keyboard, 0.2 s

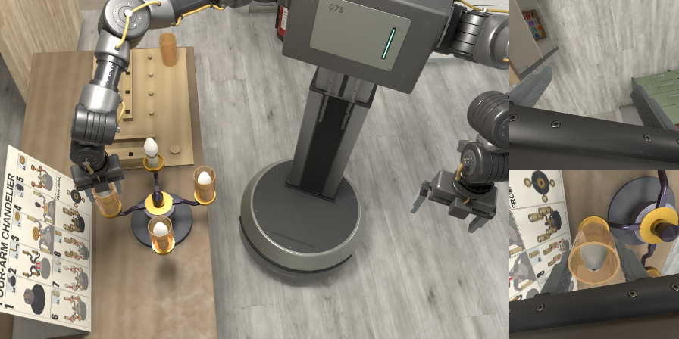R -302 1160 640, 0 100 0, 93 0 36, 57. L 448 924 479, 0 100 0, 94 0 -34, 110. Base. Camera 1369, 5 85 53, 100 -6 0

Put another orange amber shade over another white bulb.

R> f1 x6
